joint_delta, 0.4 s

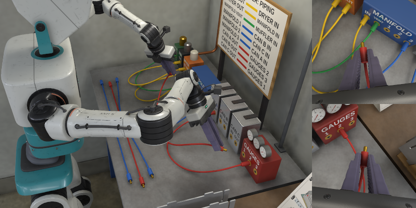R joints 102 34 -107 94 -111 91 -77, 576 -271 999, 34 -42 -84, -70 -71 7, 14. L joints 109 38 -112 103 73 -76 109, 572 223 1006, 44 19 -88, 63 -76 16, 15. Torso joints 390. Base. Camera 136 -1004 1815, 22 76 -61, 96 -28 0

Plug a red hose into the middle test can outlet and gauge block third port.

R498512495501490479460486 L484477511491492519490486 B500500500
